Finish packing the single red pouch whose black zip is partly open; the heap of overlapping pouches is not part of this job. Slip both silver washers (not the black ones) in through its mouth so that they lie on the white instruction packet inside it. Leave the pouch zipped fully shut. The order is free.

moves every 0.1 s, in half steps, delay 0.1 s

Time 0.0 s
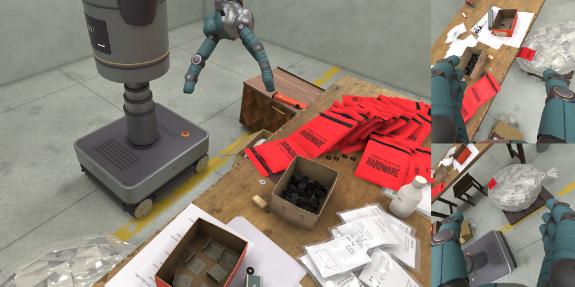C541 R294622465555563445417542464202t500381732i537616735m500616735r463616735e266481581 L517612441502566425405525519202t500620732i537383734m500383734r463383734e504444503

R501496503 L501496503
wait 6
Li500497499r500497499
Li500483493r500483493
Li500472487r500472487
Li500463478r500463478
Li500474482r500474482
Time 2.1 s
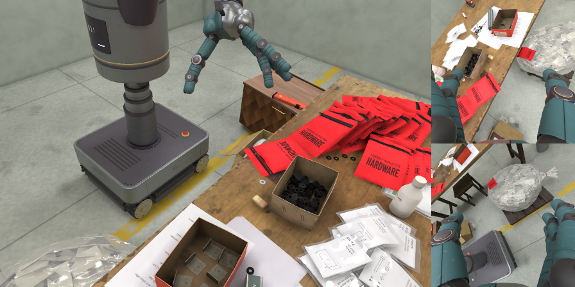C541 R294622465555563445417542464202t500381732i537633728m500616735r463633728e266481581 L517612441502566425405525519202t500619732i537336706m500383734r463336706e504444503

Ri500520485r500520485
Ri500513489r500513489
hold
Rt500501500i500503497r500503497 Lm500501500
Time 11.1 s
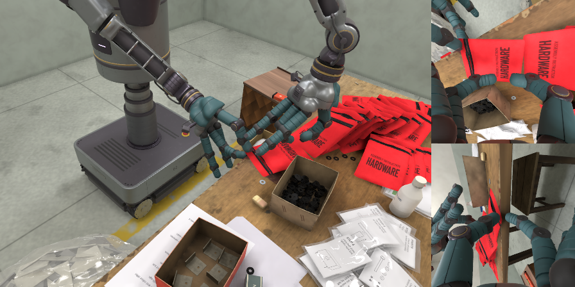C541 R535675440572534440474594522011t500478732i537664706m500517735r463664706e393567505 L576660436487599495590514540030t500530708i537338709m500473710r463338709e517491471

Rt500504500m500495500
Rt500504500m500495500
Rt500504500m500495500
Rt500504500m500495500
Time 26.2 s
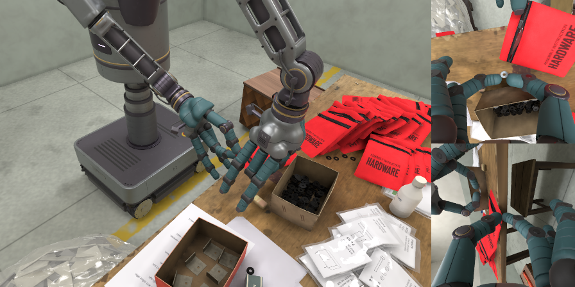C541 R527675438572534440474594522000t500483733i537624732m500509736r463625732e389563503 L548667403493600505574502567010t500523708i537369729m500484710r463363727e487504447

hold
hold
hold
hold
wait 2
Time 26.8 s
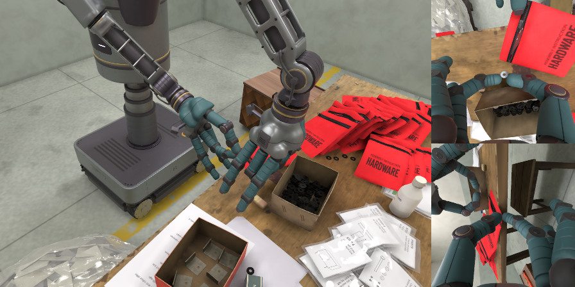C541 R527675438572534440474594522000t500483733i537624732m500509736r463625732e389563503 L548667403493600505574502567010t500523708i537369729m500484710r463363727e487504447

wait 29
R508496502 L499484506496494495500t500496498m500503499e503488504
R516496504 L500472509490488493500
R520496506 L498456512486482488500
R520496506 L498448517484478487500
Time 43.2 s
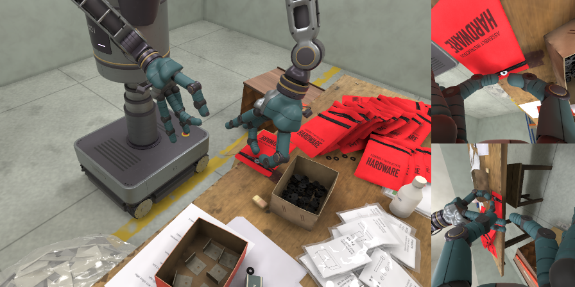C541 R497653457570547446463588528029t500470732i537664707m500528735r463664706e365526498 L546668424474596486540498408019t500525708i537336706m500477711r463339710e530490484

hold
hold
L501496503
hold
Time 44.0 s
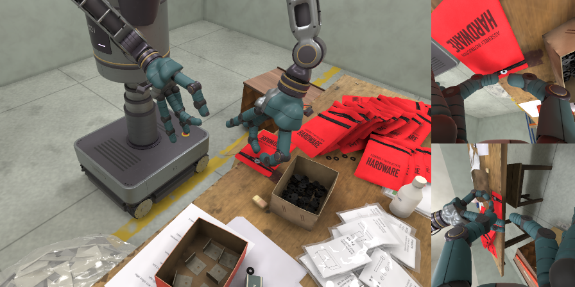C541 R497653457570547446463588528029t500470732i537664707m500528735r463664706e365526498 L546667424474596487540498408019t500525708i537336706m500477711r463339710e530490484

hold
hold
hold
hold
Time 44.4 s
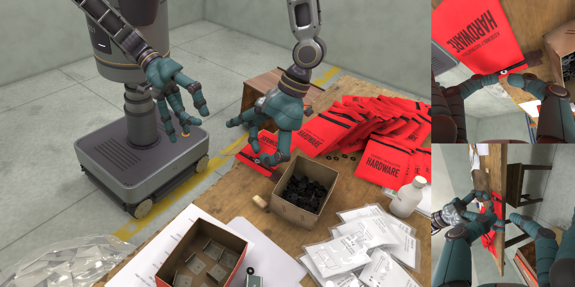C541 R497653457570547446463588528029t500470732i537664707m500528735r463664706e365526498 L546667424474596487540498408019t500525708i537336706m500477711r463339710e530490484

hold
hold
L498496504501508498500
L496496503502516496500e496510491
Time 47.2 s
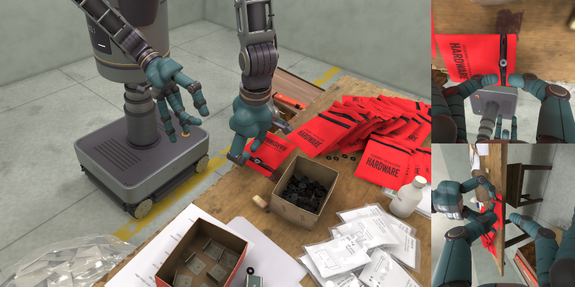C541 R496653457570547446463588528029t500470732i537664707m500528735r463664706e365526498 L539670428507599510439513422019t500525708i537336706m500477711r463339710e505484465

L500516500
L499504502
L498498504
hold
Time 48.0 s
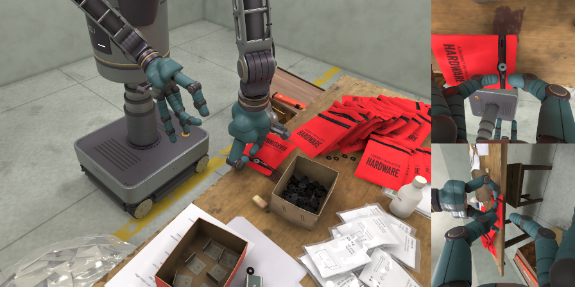C541 R497653457570547446463588528029t500470732i537664707m500528735r463664706e365526498 L539674428508599510439513422019t500525708i537336706m500478710r463339710e505488463

hold
Lt500496500m500504500
Lt500496500m500504501
Lm500504501
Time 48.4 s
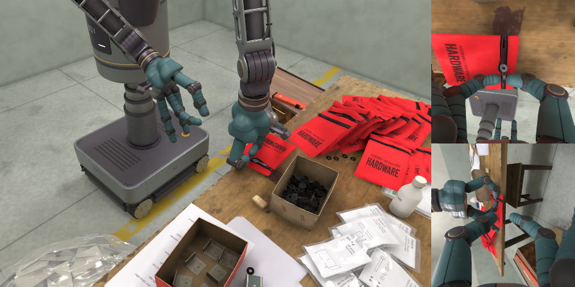C541 R497653457570547446463588528029t500470731i537664707m500528735r463664706e365526498 L539674428508599510439513422010t500521708i537336706m500483709r463340711e505488463

Lt500496500m500504501
Lt500501500m500499501
Lt500499499i500502502m500502499r500497497
Lt500497498i500509508m500505497r500501501
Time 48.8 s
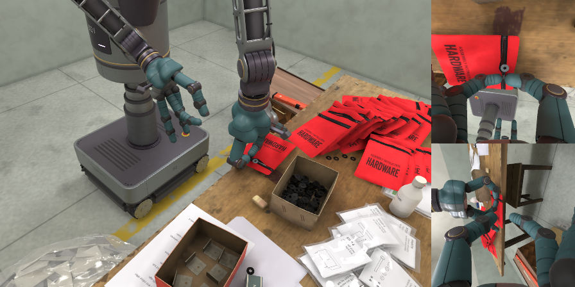C541 R497653457570547446463588528029t500470731i537664707m500528735r463664706e365526498 L539674428508599510439513422006t500519708i537336706m500485710r463341711e505488463

Lt500495498i500510508m500507497r500506505
Li500510508r500510507
Li500510508r500511508
Li500510507r500510507
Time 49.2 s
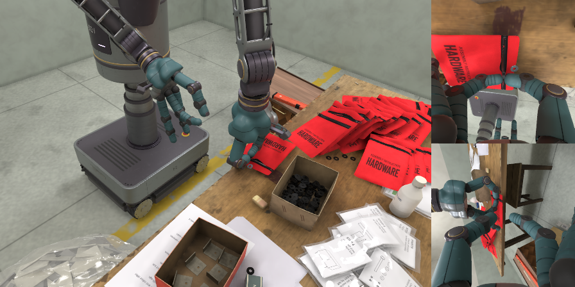C541 R497653457570547446463588528029t500470732i537664707m500528735r463664706e365526498 L539674428508599510439513422003t500518707i537347716m500487709r463350718e505488463

Li500511507r500511507
Li500511507r500510506
Li500511506r500508505
L501494503498500499500i500511506r500507504
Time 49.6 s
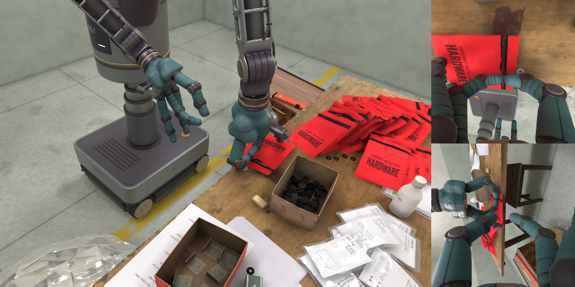C541 R497653457570547446463588528029t500470731i537664707m500528735r463664706e365526498 L539674428508599510439513422003t500518708i537360725m500487709r463362726e505488463

L501486503495500502500
L501480503493500505500i500508504
L502476505492500507500t500496498m500506497r500503501
L501478507492500507500i500506502
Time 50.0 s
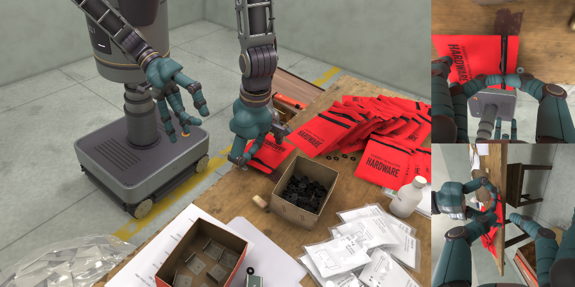C541 R497653457570547446463588528029t500470732i537664707m500528735r463664706e365526498 L539672428506600507439509421003t500518708i537370730m500487710r463368729e507485465

L502478505492500507500i500505502r500503501
L503482504494500506500r500504502
L501488503
Lr500504501
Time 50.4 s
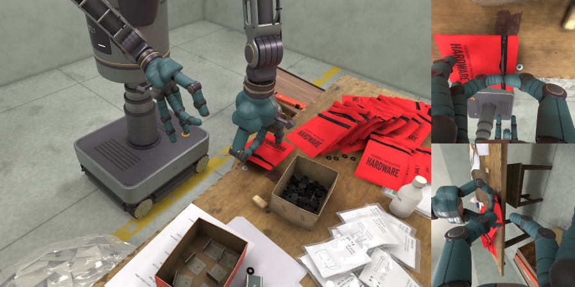C541 R497653457570547446463588528029t500470732i537664707m500528735r463664706e365526498 L539668428503600502439503421003t500518708i537376732m500487710r463372731e512481471

L499496502499500502500
hold
hold
hold
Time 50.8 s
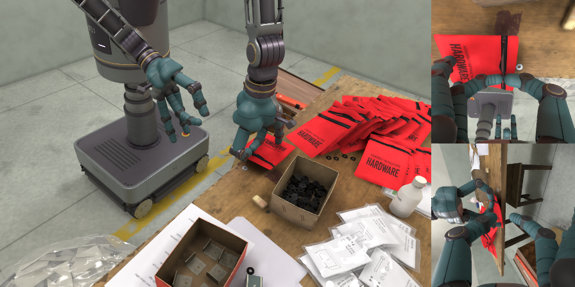C541 R497653457570547446463588528029t500470732i537664707m500528735r463664706e365526498 L539668428502600502439502421003t500518708i537376732m500487710r463376732e513481472

hold
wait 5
L500500504502504496500
L502502505505510496500e492516485
L501504503508514493500
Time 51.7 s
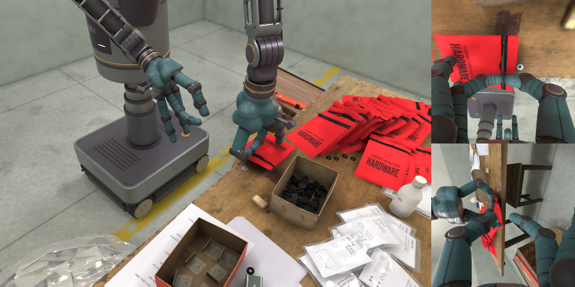C541 R497653457570547446463588528029t500470732i537664707m500528735r463664706e365526498 L539668429503600503437504422003t500518708i537376732m500487710r463376732e512481471

L503506504509518491500
L500510504509516491500
L500512504509514491500
L500512504507510490500
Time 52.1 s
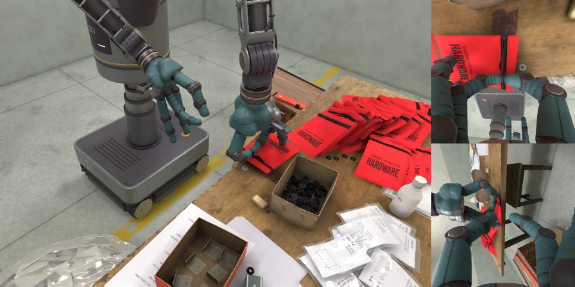C541 R497653457570547446463588528029t500470732i537664707m500528735r463664706e365526498 L540671429509599509429512431003t500518708i537376732m500487710r463375732e507484466

L501508503505508491500
hold
hold
L500496504
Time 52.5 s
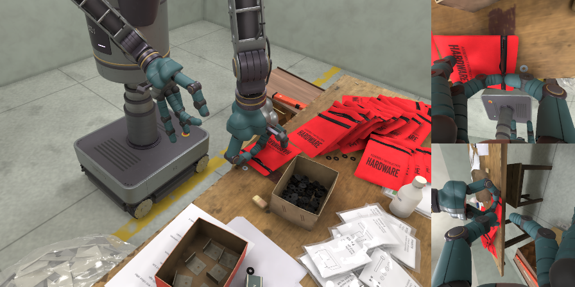C541 R497653457570547446463588528029t500470732i537664707m500528735r463664706e365526498 L540673430513598511426518435003t500518708i537376732m500487710r463375732e502486462

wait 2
L499496502
hold
L499496502
hold
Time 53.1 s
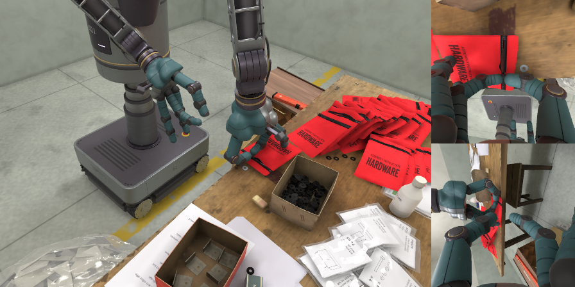C541 R497653457570547446463588528029t500470732i537664707m500528735r463664706e365526498 L540673430514598511426518435003t500518708i537376732m500487710r463375732e502486461

hold
Lt500497498i500498499m500505497r500498499
Lt500502499i500484492m500499499r500485493
Lt500508501i500473485m500491501r500473485
Lt500511502i500476486m500488501r500471482
Lt500509500i500479485m500489501r500477484
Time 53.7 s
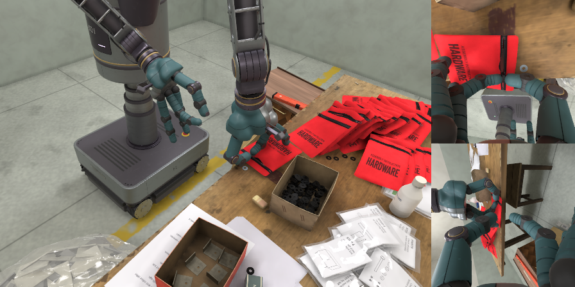C541 R497653457570547446463588528029t500470732i537664707m500528735r463664706e365526498 L540673430514598511426518435008t500520707i537361725m500484709r463361725e502486461

Lt500505500i500484487r500485488
Lm500498500
Lr500497497
hold
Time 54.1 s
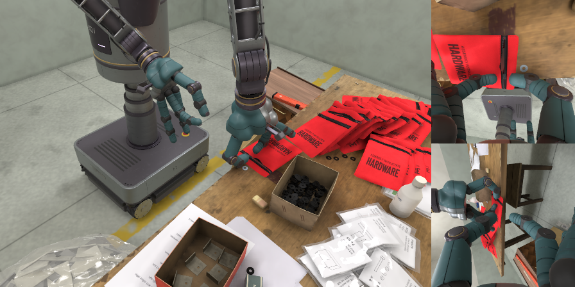C541 R497653457570547446463588528029t500470732i537664707m500528735r463664706e365526498 L540673430514598511426518435027t500529708i537338708m500474710r463337707e502486461

hold
hold
hold
L499490502
L497478501
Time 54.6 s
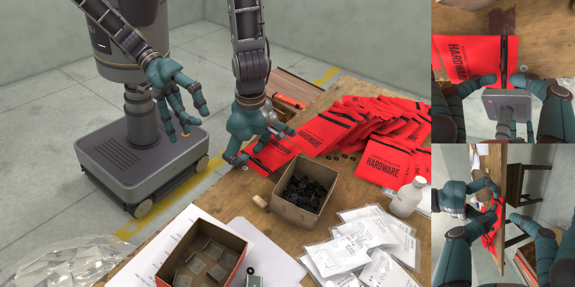C541 R497653457570547446463588528029t500470732i537664707m500528735r463664706e365526498 L540673430514598511426518435028t500529708i537336707m500474710r463336707e502486461

L498470499500496500500
L497476496499484502500e509498505
L497484494497470501500e513506505
L498488492496458503500e511512501
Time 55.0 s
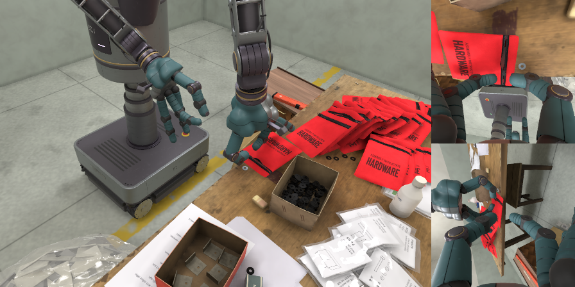C541 R497653457570547446463588528029t500470732i537664707m500528735r463664706e365526498 L540668429512599512432517429028t500529708i537336707m500474710r463336706e501483463

L494488490496450503500e507512499
L494486486496448503500
L494488486495450502500
L493492487494450503500
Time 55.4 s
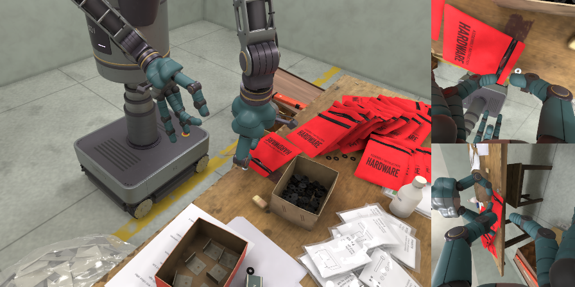C541 R497653457570547446463588528029t500470732i537664707m500528735r463664706e365526498 L538667426506599513464514408028t500529708i537336707m500474710r463336706e502484463

L493494487495450502500
L494496490496450500500
L490498488496452495500
L492500489495452493500e465512472
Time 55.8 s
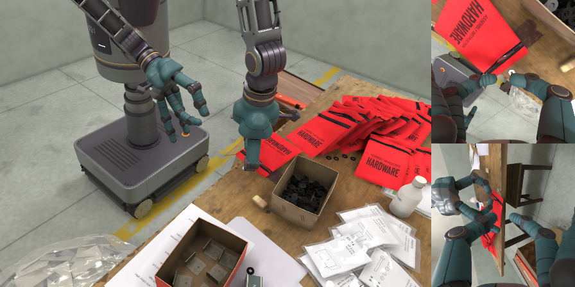C541 R497653457570547446463588528029t500470732i537664707m500528735r463664706e365526498 L537666422501599511503511401028t500529708i537336707m500474710r463336706e502484462

L490502488496450491500e449514464
L492504489496450491500e442520460
L492506489496452491500e438522460
L494504490496454491500e436526459
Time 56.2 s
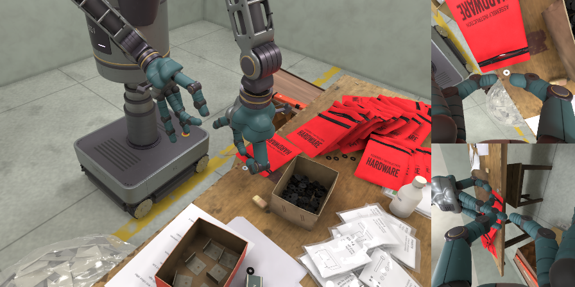C541 R497653457570547446463588528029t500470732i537664707m500528735r463664706e365526498 L535668419503600508542506410028t500529708i537336707m500474710r463336706e492486456

L494504490498460492500e437528462
L495502493498472495500e448528470
L496500498498482495500e462524477
hold
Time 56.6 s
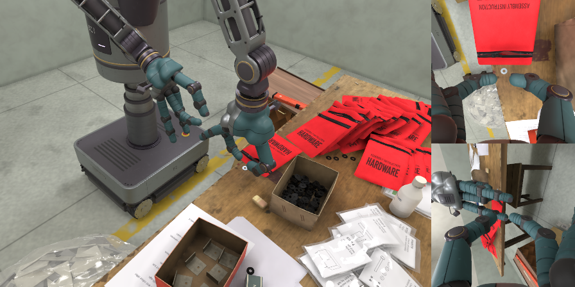C541 R497653457570547446463588529029t500470731i537664707m500528735r463664706e365526498 L534670417505600507566502425028t500529708i537336707m500474710r463336706e480490449

L499496502
hold
hold
L500508504e495524488
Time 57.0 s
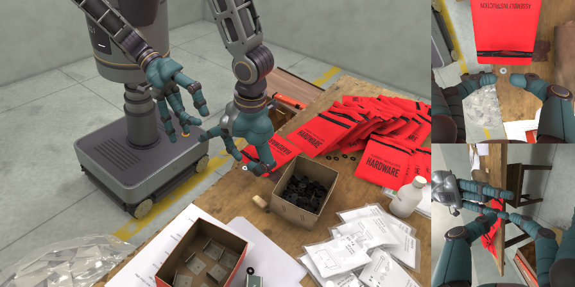C541 R497653457570547446463588528029t500470732i537664707m500528735r463664706e365526498 L534670417506600507567501426028t500529708i537336707m500474710r463336706e478490448

L502520505e489536483
L503522504e491538484
L501516503e493530487
L501510503e497526489
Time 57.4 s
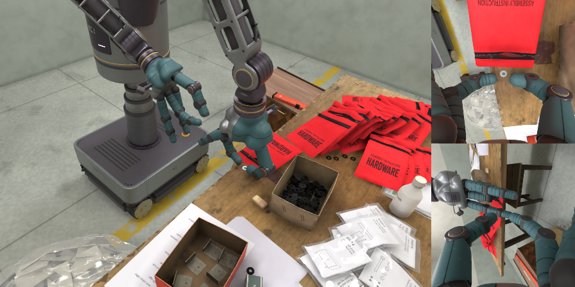C541 R497653457570547446463588529029t500470731i537664707m500528735r463664706e365526498 L534674417506600507567502426028t500529708i537336707m500474710r463336706e476494446

L501508503e494524490
L500504504e495518493
Le498516495
hold
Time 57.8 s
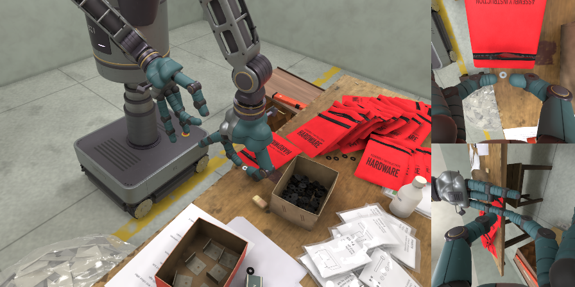C541 R497653457570547446463588528029t500470732i537664707m500528735r463664706e365526498 L534675417506600507567501426026t500528707i537336707m500474710r463336706e475497445

hold
Lt500500501m500501501
Lt500496501m500504501
hold
Lt500496501m500504501
Lt500497501m500504501
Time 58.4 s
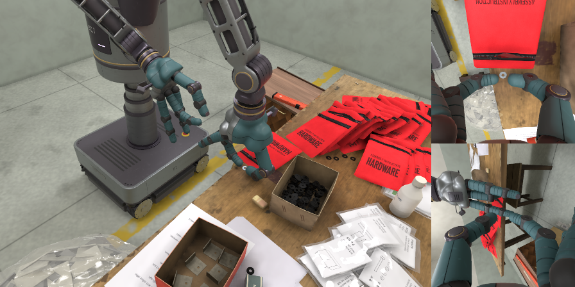C541 R497653457570547446463588528029t500470732i537664707m500528735r463664706e365526498 L534675417506600507567501426020t500525707i537336707m500478710r463336706e475497445

Lt500497501m500504501
Lm500504501
Lt500497501m500504501
Lt500497501m500504501
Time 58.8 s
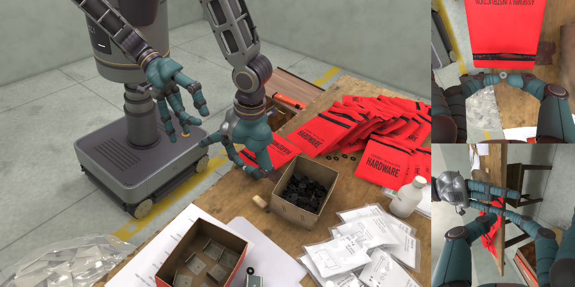C541 R497653457570547446463588528029t500470731i537664707m500528735r463664706e365526498 L534675417506600507567501426012t500522707i537336707m500483710r463336706e475497445

Lt500501500m500500501
Lt500500499i500502502m500502499r500502502
Lt500499499i500510508m500504498r500510508
Lr500510508
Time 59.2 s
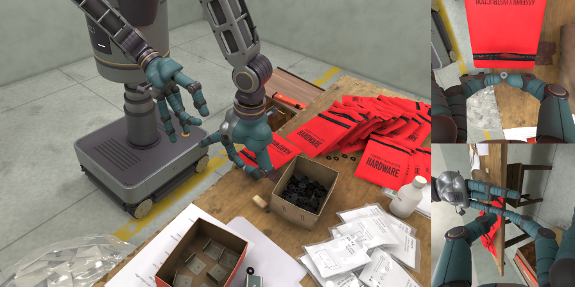C541 R497653457570547446463588528029t500470732i537664707m500528735r463664706e365526498 L534675417506600507567501426010t500522707i537337708m500484710r463337708e475497445

Lt500498500i500510508r500510508
Li500510507r500510507
Li500510507r500510507
Li500511507r500511507
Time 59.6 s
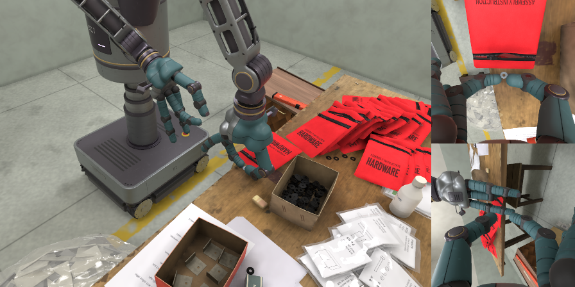C541 R497653457570547446463588528029t500470732i537664707m500528735r463664706e365526498 L534676417506600507567501426010t500522707i537351719m500484710r463351718e475497445

Li500511507r500511507
L498496504i500511506r500511506
L500486504i500509505r500509505e491506495
L502480505498500504500t500497499m500504498e502498501
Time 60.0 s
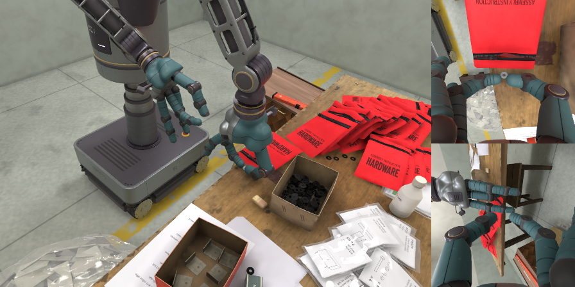C541 R497653457570547446463588528029t500470732i537664707m500528735r463664706e365526498 L534675417506600507567501426010t500522708i537365727m500484710r463364726e474497445

L505476507493500510500e531486514
L513476514486500518500e566480529
L520474518479500523500e591478542
L523478517476500528500e603488548
